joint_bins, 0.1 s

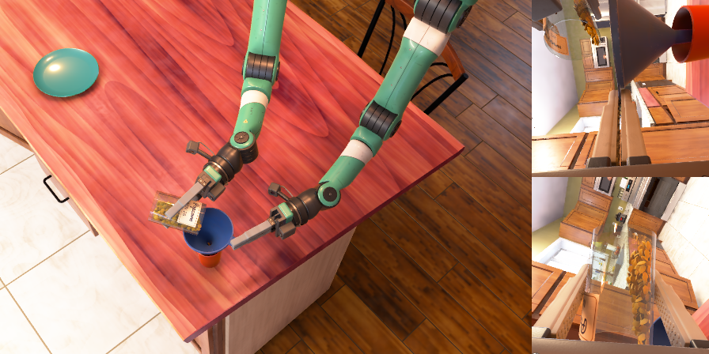R joints -19 26 70 -78 -31 -28, 616 -123 233, 98 -21 -2, -7 -26 -96, 68. L joints -9 21 60 111 -23 -23, 571 17 165, 86 -51 0, 0 0 -100, 2. Torso joints 421. Base. Camera 1049 264 1355, -48 -19 -86, -47 88 6

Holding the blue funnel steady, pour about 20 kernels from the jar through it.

130 128 133 154 128 119 202 128 128 128 129 128 127 9 128 128 128 128
